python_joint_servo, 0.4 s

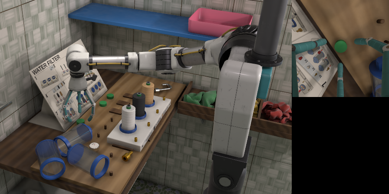R joints 57 31 -58 67 59 -90 -92, 680 -299 836, 0 0 -100, -50 87 0, 78, tips 0 -45 199, 40 23 200, -40 23 200. Torso joints 430. Base. Camera -25 841 1702, 29 -82 -50, -93 -36 5
arm.servo_j([0.997, 0.546, -1.011, 1.174, 1.031, -1.575, -1.605])
arm.gripper.move(0.078)
arm.move_thumb(0.000, -0.045, 0.199)
arm.move_index(0.040, 0.023, 0.200)
arm.move_middle(-0.040, 0.023, 0.200)
torso.move(0.430)
base.move(0.000, 0.000, 0.000)

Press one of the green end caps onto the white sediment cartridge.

arm.servo_j([0.976, 0.538, -1.017, 1.151, 1.022, -1.542, -1.615])
arm.gripper.move(0.054)
arm.move_thumb(0.000, -0.032, 0.199)
arm.move_index(0.028, 0.016, 0.200)
arm.move_middle(-0.027, 0.016, 0.200)
